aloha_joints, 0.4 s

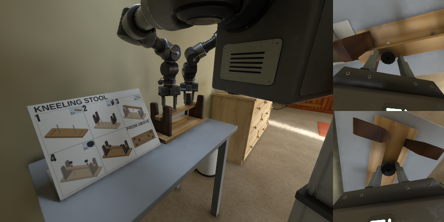R joints 98 -2 -134 63 -52 26 -161, 621 -92 142, 0 0 -100, -61 -79 0, 36. L joints 92 8 -111 82 -70 4 161, 549 84 146, 0 0 -100, -5 -100 0, 54. Torso joints 784. Base. Camera -156 438 393, 86 -41 -32, -43 -90 0
[1.598, 0.134, -1.931, 1.425, -1.221, 0.077, 2.817, 0.49, 1.702, -0.039, -2.345, 1.102, -0.902, 0.449, -2.807, 0.33, 0.784, 0.000, 0.000, 0.000]

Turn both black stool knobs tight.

[1.588, 0.134, -1.934, 1.420, -1.214, 0.069, 2.813, 0.49, 1.701, -0.041, -2.347, 1.097, -0.902, 0.451, -2.807, 0.00, 0.784, 0.000, 0.000, 0.000]
